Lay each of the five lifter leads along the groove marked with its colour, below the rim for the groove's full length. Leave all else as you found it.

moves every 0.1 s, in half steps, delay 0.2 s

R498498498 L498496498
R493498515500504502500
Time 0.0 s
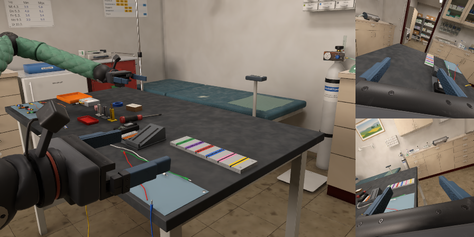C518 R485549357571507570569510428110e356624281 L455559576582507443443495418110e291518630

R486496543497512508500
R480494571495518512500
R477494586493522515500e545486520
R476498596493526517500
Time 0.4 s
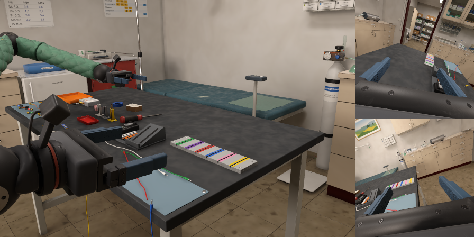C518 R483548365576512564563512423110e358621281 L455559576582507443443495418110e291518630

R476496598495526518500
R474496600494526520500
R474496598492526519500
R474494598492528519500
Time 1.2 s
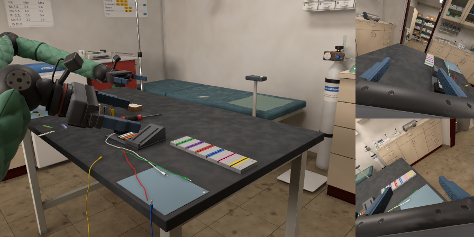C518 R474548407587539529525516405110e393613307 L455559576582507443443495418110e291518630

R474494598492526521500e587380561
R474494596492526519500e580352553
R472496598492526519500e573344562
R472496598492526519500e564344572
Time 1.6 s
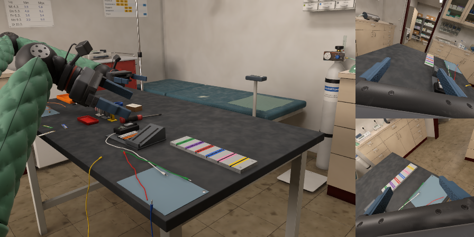C518 R470548428585552510504513401110e411591320 L455559576582507443443495418110e291518630

R474494596492526519500e555348587
R474496596492526521500e544352596 Le514504503
R472496598494526522500e535354607
R474494590495524518500e522366600
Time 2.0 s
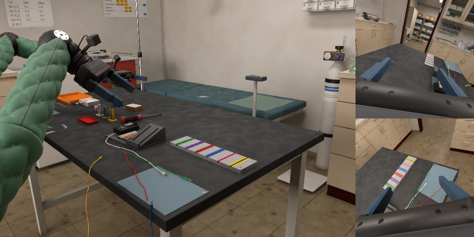C518 R466548446578562493486507401110e420567332 L455559576582507443443495418110e291518630

R477494578495520514500e510384591
R484496553497512510500e504426567
R490496519500504506500e501472530
hold
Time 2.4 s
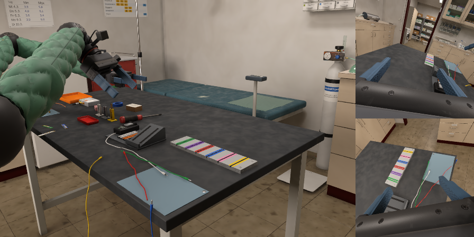C518 R462547465568569478469500405110e426538351 L455559576582507443443495418110e291518630

R498498496 L498496496
hold
hold
R496496500
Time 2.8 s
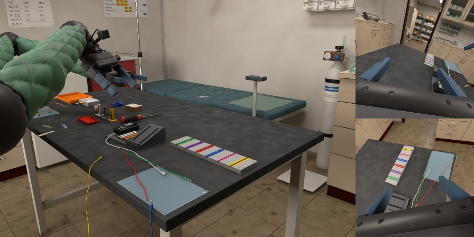C518 R461547465567571478469500405110e426534354 L455559576582507443443495418110e291518630

R496494498
hold
R496496498 L496496498
hold
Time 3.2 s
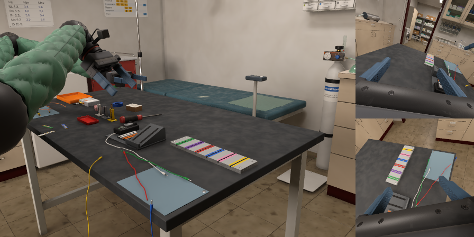C518 R461547466567571478469500405110e426534354 L455559576582507443443495418110e291518630

hold
R498504474500494496460e491486469
R500510448501488492460
R501516418501482490460
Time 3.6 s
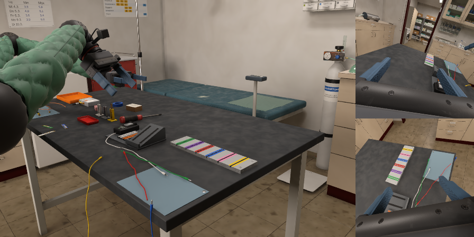C518 R461548464568570478470500405110e425532352 L455559576582507443443495418110e291518630

R502522406501478488460 L498496496
R502524400501474488460
R502526398501474488460 L500498500
R500526398501474486476e437544368
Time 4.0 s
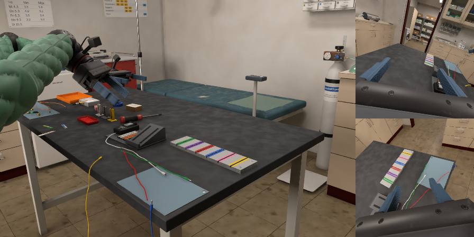C518 R461551449575565488482502402057e420535335 L455559576582507443443495418110e291518630

R500526398501474486500e425542367
R501526396501474486500 L496496498
R503524396501474486500
R502526400499474486500
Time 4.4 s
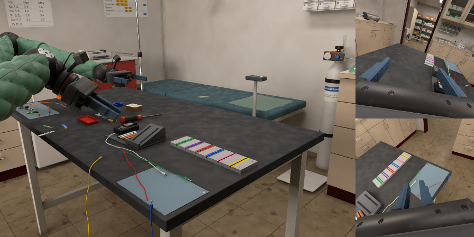C518 R462558425582556505504503400022e401546298 L455559576582507443443495418110e291518630

R502528402499474486500e389550386
R506532408501474488500e386544398
R509538414503476488500e389546414
R512550425503476486500e396550427
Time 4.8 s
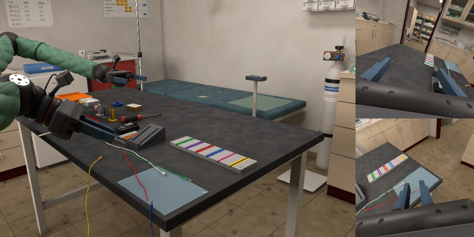C518 R462564405585548521523501403022e377556275 L455559576582507443443495418110e291518630

R517556435503476486500e410546446
R522564454503478488500e433548462
R525568468505482488500e454544476
R526570480505482488500
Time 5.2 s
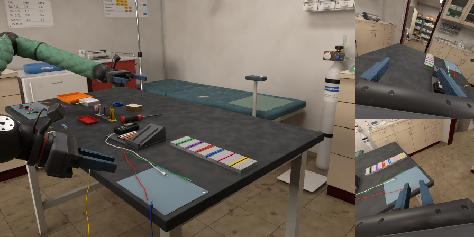C518 R466576391584540536539500408022e357565263 L455559576582507443443495418110e291518631

R525566484505484488500
R521558488505486490500
R517544489504490494500
R508524495502494496500
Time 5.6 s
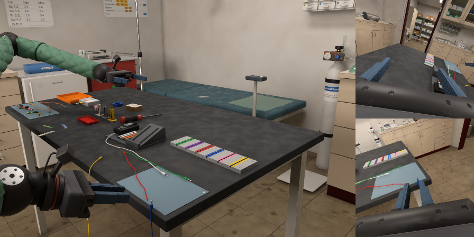C518 R471589388583533546548500412022e352572261 L455559576582507443443495418110e291518630

hold
hold
hold
R498496498 L498496498
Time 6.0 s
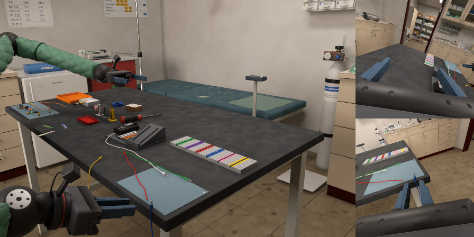C518 R473594387582531549552500414022e351577261 L455559576582507443443495418110e291518630

hold
R500496496
hold
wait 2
R509504507500500500493e517496507
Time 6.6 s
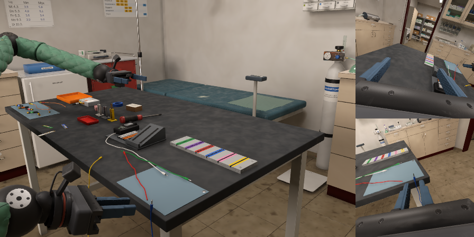C518 R473594387582531549552500414022e351576261 L455559576582507443443495418110e291518630

R521510516e531506517
R530514523e540514523
R532516523
R530510521
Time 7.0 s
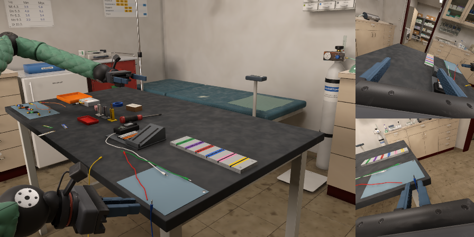C518 R477596390581531549552500414015e355577263 L455559576582507443443495418110e291518631

R527506518
R523504516
R519502512
R511500507
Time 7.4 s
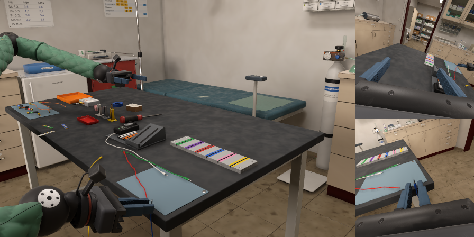C518 R483598394581531549552500414015e361579266 L455559576582507443443495418110e291518630

hold
hold
hold
hold
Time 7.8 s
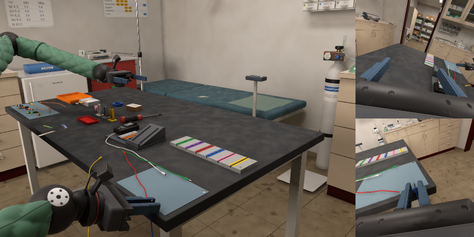C518 R485599395581531549552500414015e364581268 L455559576582507443443495418110e291518630

hold
R498498498
hold
hold
R498498498500500500485
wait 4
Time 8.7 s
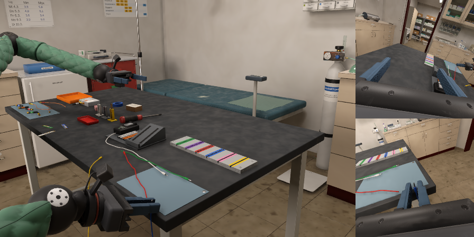C518 R485599395581531549552500414006e364581268 L455559576582507443443495418110e291518630

hold
hold
hold
hold
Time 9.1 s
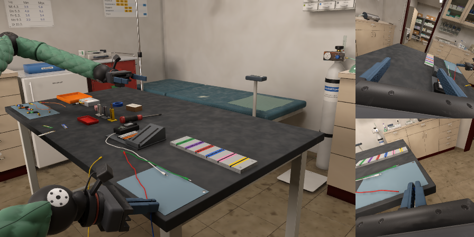C518 R485599395581531549552500414005e364581268 L455559576582507443443495418110e291518630

hold
R496496498
R490482495
R485462491500500502500e497468492
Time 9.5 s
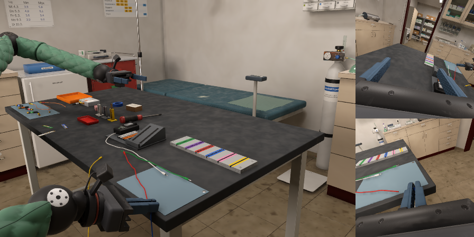C518 R485599395581531549552500414005e363581268 L455559576582507443443495418110e291518630

R477436484e491442485
R471414482498500504500e487430483
R471402482496500506500e487426485
R473396488495500508500e493420489
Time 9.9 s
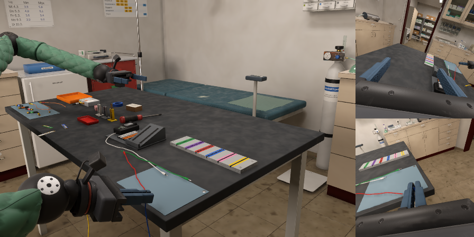C518 R481588392581532549551500414005e361571265 L455559576582507443443495418110e291518630

R480396496495500508500e502422498 Le510506503
R486394503495500508500e510426505
R489390507495498508500e513426509
R490394505495500510500e515430513
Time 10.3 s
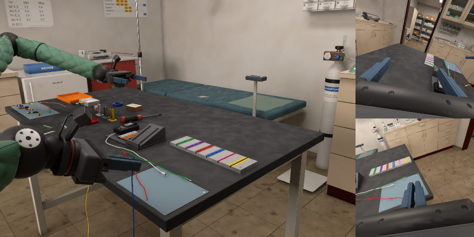C518 R478569391579538548551500414005e359559263 L455559576582507443443495418110e291519630

R488396505493500509500e515434515
R487392507493500509500e516430519
R489390507493500509500e518432522
R493396509495500510500e522442524
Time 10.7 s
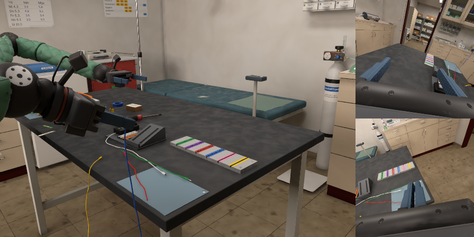C518 R476547393577545546552500414005e361544265 L455559576582507443443495418110e291518631

R500404524495500510500e535442535
R513414539493500509500e550438548
R527438558493498509500
R540466574493498509500
